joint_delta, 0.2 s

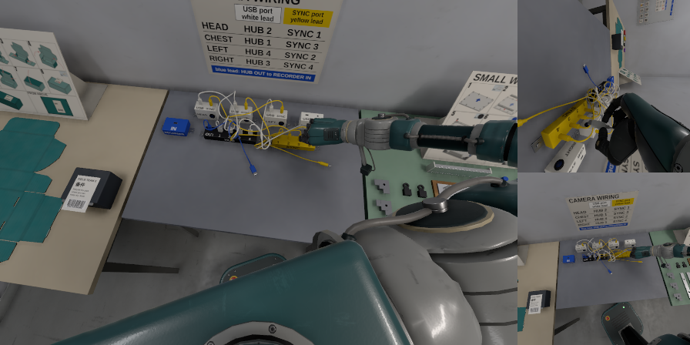R joints 28 83 -72 106 2 9 1, 452 -311 134, 69 -8 -72, 12 99 0, 2, tips 17 35 106, 19 58 108, 6 45 63, -10 43 56, -22 42 51. Torso joints 843. Base. Head -18 65. Camera 109 -25 741, 39 -13 -91, -31 -95 0

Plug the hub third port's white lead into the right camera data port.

R311479710497778467195498t502516491i502485490m500500500r500500500l500500500 B500500500
